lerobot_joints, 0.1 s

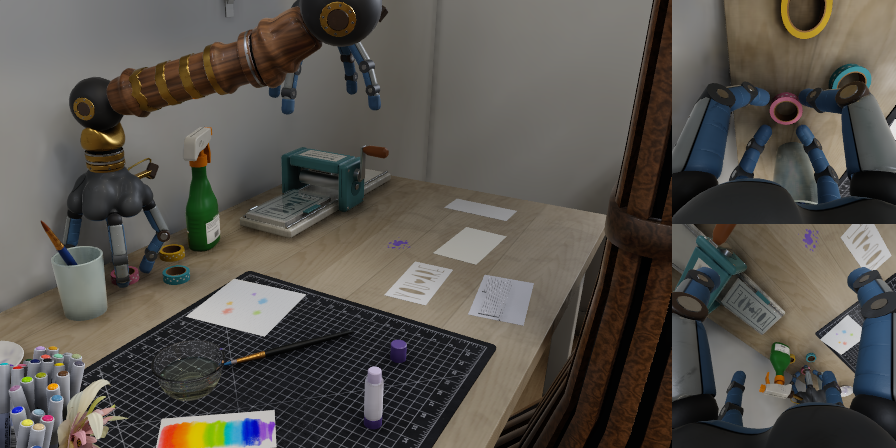R joints 35 46 -94 111 47 -102 -17, 521 -8 1038, 0 0 -100, 0 100 0, 195, tips 0 -110 179, 109 0 179, 0 109 179, -109 0 179. L joints -11 31 41 48 -21 -74 34, 712 340 776, 0 0 -100, -59 -81 0, 60, tips 0 40 179, 39 0 179, 0 -40 179, -40 0 179. Torso joints 601. Camera -100 965 1251, 48 -79 -38, -85 -52 1
{"right_j1.pos": 35.0, "right_j2.pos": 45.9, "right_j3.pos": -93.8, "right_j4.pos": 110.9, "right_j5.pos": 46.9, "right_j6.pos": -101.8, "right_j7.pos": -17.2, "right_grip.pos": 100, "right_thumb_x.pos": 0.0, "right_thumb_y.pos": -109.6, "right_thumb_z.pos": 178.9, "right_index_x.pos": 109.4, "right_index_y.pos": 0.0, "right_index_z.pos": 179.0, "right_middle_x.pos": 0.0, "right_middle_y.pos": 109.4, "right_middle_z.pos": 179.0, "right_ring_x.pos": -109.4, "right_ring_y.pos": 0.0, "right_ring_z.pos": 179.0, "left_j1.pos": -10.5, "left_j2.pos": 31.4, "left_j3.pos": 41.2, "left_j4.pos": 48.2, "left_j5.pos": -20.8, "left_j6.pos": -73.5, "left_j7.pos": 33.6, "left_grip.pos": 31, "left_thumb_x.pos": 0.0, "left_thumb_y.pos": 40.2, "left_thumb_z.pos": 178.9, "left_index_x.pos": 39.5, "left_index_y.pos": 0.0, "left_index_z.pos": 178.7, "left_middle_x.pos": 0.0, "left_middle_y.pos": -39.6, "left_middle_z.pos": 178.8, "left_ring_x.pos": -39.6, "left_ring_y.pos": 0.0, "left_ring_z.pos": 178.8, "t1.pos": 601.3}

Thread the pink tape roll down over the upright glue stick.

{"right_j1.pos": 35.0, "right_j2.pos": 45.9, "right_j3.pos": -93.8, "right_j4.pos": 110.9, "right_j5.pos": 46.9, "right_j6.pos": -101.8, "right_j7.pos": -17.2, "right_grip.pos": 100, "right_thumb_x.pos": 0.0, "right_thumb_y.pos": -109.6, "right_thumb_z.pos": 178.9, "right_index_x.pos": 109.4, "right_index_y.pos": 0.0, "right_index_z.pos": 179.0, "right_middle_x.pos": 0.0, "right_middle_y.pos": 109.4, "right_middle_z.pos": 179.0, "right_ring_x.pos": -109.4, "right_ring_y.pos": 0.0, "right_ring_z.pos": 179.0, "left_j1.pos": -10.0, "left_j2.pos": 31.7, "left_j3.pos": 41.1, "left_j4.pos": 46.7, "left_j5.pos": -21.1, "left_j6.pos": -72.4, "left_j7.pos": 33.7, "left_grip.pos": 31, "left_thumb_x.pos": 0.0, "left_thumb_y.pos": 40.9, "left_thumb_z.pos": 178.1, "left_index_x.pos": 39.5, "left_index_y.pos": 0.0, "left_index_z.pos": 179.2, "left_middle_x.pos": 0.0, "left_middle_y.pos": -39.4, "left_middle_z.pos": 179.3, "left_ring_x.pos": -39.4, "left_ring_y.pos": 0.0, "left_ring_z.pos": 179.3, "t1.pos": 601.3}
